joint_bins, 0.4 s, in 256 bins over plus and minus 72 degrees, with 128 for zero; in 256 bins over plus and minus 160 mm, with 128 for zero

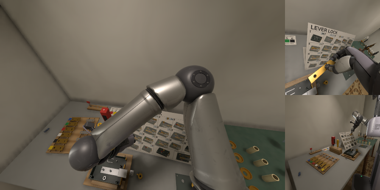R joints 127 7 81 127 109 102 9, 309 26 1093, 23 12 -97, 30 -95 -4, 6, tips 14 28 105, 13 55 105, 5 38 53, -8 36 47. Torso joints 831. Base. Camera 135 -19 1510, 72 -13 -68, -17 -98 0

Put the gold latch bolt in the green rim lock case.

128 129 127 128 127 128 127 0 128 128 128 128 128 128 128 128 128 128 128 128 128 80 189 107
